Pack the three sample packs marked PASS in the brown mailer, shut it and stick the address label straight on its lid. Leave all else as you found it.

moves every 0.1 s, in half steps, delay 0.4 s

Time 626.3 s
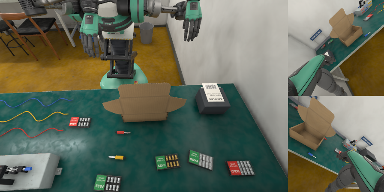C554 R450594392500600500494500400096t515488623i521606624m504606625r487607622l472604602e369563435 L557593422500600499507501600096t515512623i521394624m504394625r487393622l472396602e570602507

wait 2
R502502502502500498500
R509508505507500491500e496500501
R513514506510502486500e494502501
R520516509513502480500e492502501
R526520512519504475500e488498504
R531522516524506468500e486500504
R533518517527508462500e482502505
R537516521532512457500e479504505
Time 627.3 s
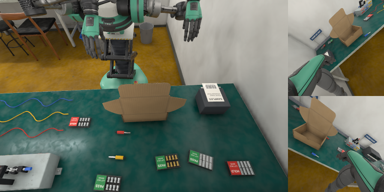C554 R453596394507600505493506400096t515488623i521606624m504606625r487607622l472604602e368563435 L557593422500600499507500600096t515512623i521394624m504394625r487393622l472396602e570602507

R541510520539518452500e481504505
R545500518544524445500e477502507
R546486511548530440500e477504507
R541472504553538438500e473502510
R535462489561544432500e471506510
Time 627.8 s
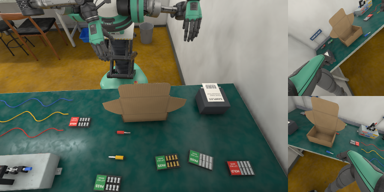C554 R463601399540588527492533406096t515488623i521606624m504606625r487607622l472604602e365564436 L557593422500600499507500600096t515512623i521394624m504394625r487393622l472396602e570602507

R526448468564552428500e469510511
R512438444568560425500e468508513
R492434420574566424500e471506512
R469436397576570422500e473506512
R455444385576572422500e477510509
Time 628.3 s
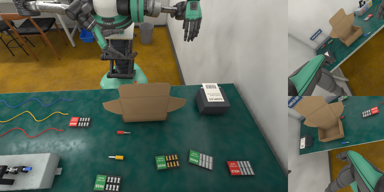C554 R476593400588533535497577436096t515488623i521606624m504606625r487607622l472604602e359565438 L557593422500600499507501600096t515512623i521394624m504394625r487393622l472396602e570602507

R455456389572568423500e490512501
R474466409568560423500
R501474435562552424500
R525480464559542423500e540524472
R538486484557534421500e552528468
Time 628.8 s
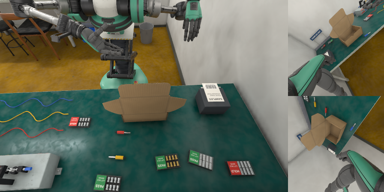C554 R471574373587461471537592488096t515488623i521606624m504606625r487607622l472604602e352567441 L557593422500600499507501600096t515512623i521394624m504394625r487393622l472396602e570602507

R540492496555530419500e560534467
R531504504555530419500e558536471
R519512505555530419500e557536475
R500516500559532419500e552534480
R472520488564538414500e542530486
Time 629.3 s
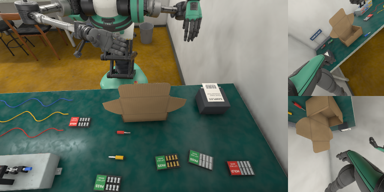C554 R472568357523454414592540504096t515488623i521606624m504606625r487607622l472604602e362574434 L557593422500600499507501600096t515512623i521394624m504394625r487393622l472396602e570602507

R440524474571548409500e529524492
R417530470576552412500e516518496
R412536477575550420500e502512500
R420536490568548429500e498508500
R432534502563544436500e498506500
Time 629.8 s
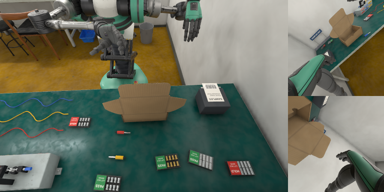C554 R468574355478504403594475478096t515488623i521606624m504606625r487607622l472604602e373581429 L557593422500600499507501600096t515512623i521394624m504394625r487393622l472396602e570603506

R443534514561540445500e496508501
R453528523556536451500e496504501
R464524530549532460500e496504501
R472518530544526467500e498504500
R480512529538522472500e498504500
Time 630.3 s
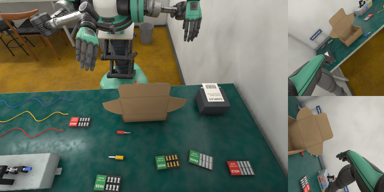C554 R447587353471577444545459421096t515488623i521606624m504606625r487607622l472604602e374585429 L557593422500600499507501600096t515512623i521394624m504394625r487393622l472396602e570602507

R484508527533518477500e498502500
R487504524528514482500e498500500
R491502520520510487500
R494500513513506492500
R497500507
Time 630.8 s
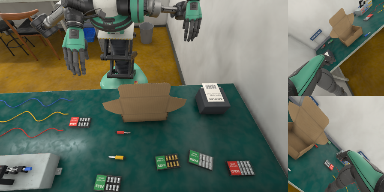C554 R440593363492599486512487402096t515488623i521606624m504606625r487607622l472604602e373586429 L557593422500600499507500600096t515512623i521394624m504394625r487393622l472396602e570602507

R500500502502502500500
hold
hold
hold
L514498472
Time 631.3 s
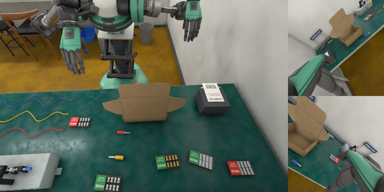C554 R439594367500600500504500400096t515488623i521606624m504606625r487607622l472604602e372587429 L557593422500600499507501600096t515512623i521394624m504394625r487393622l472396602e570602507

L529498439
L538500418
L542502411
L542502415
L536500426
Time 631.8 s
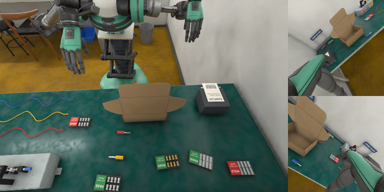C554 R439594367500600500504500400096t515488623i521606624m504606625r487607622l472604602e372587429 L559592418500600499507501600096t515512623i521394624m504394625r487393622l472396602e570601505

L527498448
L517500467
L508500485
hold
hold
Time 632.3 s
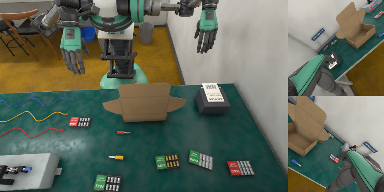C554 R439594367500600500504500400096t515488623i521606624m504606625r487607622l472604602e372587429 L569593396500600500507500600096t515512623i521394624m504394625r487393622l472396602e572591492

hold
R500492502 L500492502
R501474504e517500504 L500476502498500500500e500486498
R499454504498498500500e532496509 L498458502e500470498
R501444504e535482515 L496444503e500454500
R501448504e533476515 L496448503e500448500
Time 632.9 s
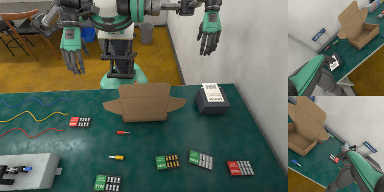C554 R439594367500600500504500400096t515488623i521606624m504606625r487607622l472604602e372586429 L570593393500600499507501600096t515512623i521394624m504394625r487393622l472396602e572589489

R500462500e531478516 L498460498e500452502
R499474496e527482518 L499470494e499456504
R499490496502500502500e525492517 L499484494502502500500e499466504
R500502498e520506509 L497500496
hold
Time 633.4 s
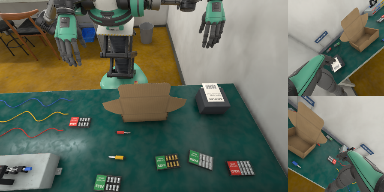C554 R439582368500600499505499400096t515488623i521606624m504606625r487607622l472604602e379583432 L570582394500600498507502600096t515512623i521394624m504394625r487393622l472396602e572581488

hold
hold
hold
B501501499
B505506497
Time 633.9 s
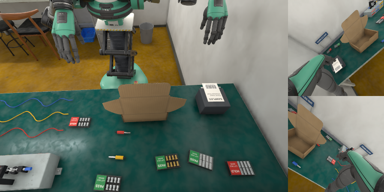C554 R439580367500600500505500400096t515488623i521606624m504606625r487607622l472604602e385582435 L570578393500600500507500600096t515512623i521394624m504394625r487393622l472396602e572574489

R500500498 B510513493
B516520489
B522526486
B528532483
R502500498 B532537479
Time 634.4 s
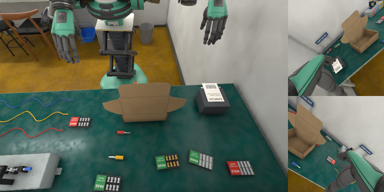C554 R439579367500600500504500400096t515488623i521606624m504606625r487607622l472604602e385582434 L570577392500600499508501600096t515512623i521394624m504394625r487393622l472396602e573574488

B535540477
B537543476
B539545475
B540546474
B539546474
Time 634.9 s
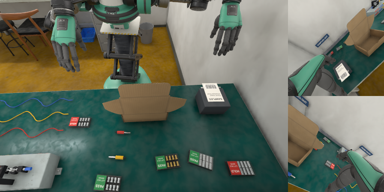C554 R444579353500600500499500400096t515488623i521606624m504606625r487607622l472604602e394582424 L576578372500600499513501599096t515512623i521394624m504394625r487393622l472396602e584574467

B538544475
B536541476
B533538479
B528534481
B524528484
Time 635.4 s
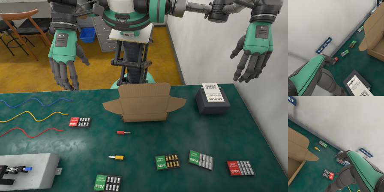C554 R450579331500600500489500401096t515488623i521606624m504606625r487607622l472604602e407582407 L584578337500600500522500597096t515512623i521394624m504394625r487393622l472396602e600574432

B518522488
B513515492
B507508495
hold
hold
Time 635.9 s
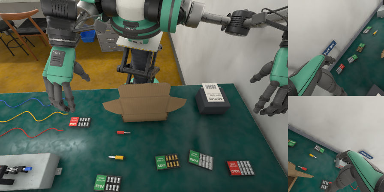C554 R454580313499600500482500402096t515488623i521606624m504606625r487607622l472604602e416582392 L588578308500600500530500595096t515512623i521394624m504394625r487393622l472396602e611574402

hold
hold
hold
hold
hold
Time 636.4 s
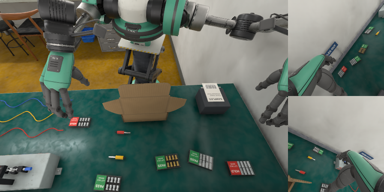C554 R454579309500600500480500402096t515488623i521606624m504606625r487607622l472604602e418582388 L588578303500600500531500595096t515512623i521394624m504394625r487393622l472396602e613574395

hold
L483518478506498499500t500496501i500505501m500505500r500505500l500503502
L467542454510496499500
L458566450506494501500t500496501i500506501m500505500r500505500l500503502
L455582456501494506500t500494500i500505500m500505500r500505500l500504502
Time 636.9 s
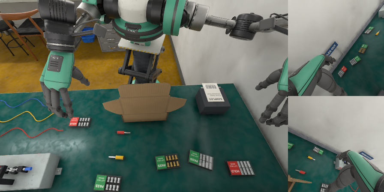C554 R454579309500600500480500402096t515488623i521606624m504606625r487607622l472604602e418582388 L588578303500600500531500595096t515512623i521394624m504394625r487393622l472396602e613574395

L454592464497494508500t500495501i500502500m500501500
L453594467497496508500t500483502i500507501m500504500r500503500
L453596467497496507500t500497500i500502500m500501500
L452594463495496507500t500487501i500507501m500505500
L452592461497494507500t500507498i500497499m500501500
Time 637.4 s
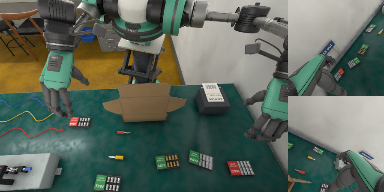C554 R454579309500600500480500402096t515488623i521606624m504606625r487607622l472604602e418582388 L579591294499600505529496596089t515506624i521402626m504400625r488400622l472400605e611563392

L453590458497494507500
L458584462t500509499
L465576467499498504500m500499500
L479560481
L493540493498498500500
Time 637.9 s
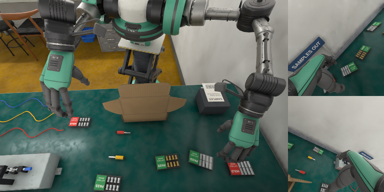C554 R454579309500600500480500402096t515488623i521606624m504606625r487607622l472604602e418582388 L566616284493600503525499597072t515494626i521408626m504405625r488403622l472402606e606556384

L500518498
L500504500
hold
hold
L496524499t500496500i500506500m500505500r500505500l500501500
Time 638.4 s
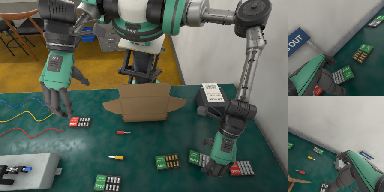C554 R454579309500600500480500402096t515488623i521606624m504606625r487607622l472604602e418582388 L559634277491600503524499597084t515503625i521404625m504403625r488403622l472402606e597555373

L492548497
L494552499t500496500i500506500m500505500r500505500
L498540498t500497500i500506500m500505500r500505500l501504502
L500522500t500497500i500506500m500505500r500505500l501509504
L500508502500502500500t500497499i500506500m500505500r500505500l500514503
